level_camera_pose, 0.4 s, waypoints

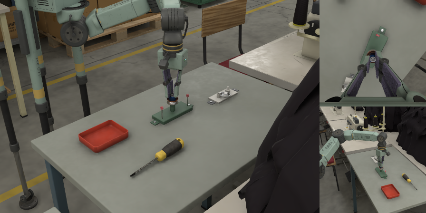R 30 635 1193, 0 100 0, -91 0 41, 12. Base. Camera 725, -1 50 86, 100 2 0
R507659548500600500409500541012 B500500500

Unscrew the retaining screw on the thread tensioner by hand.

R507658548500600500411500455009
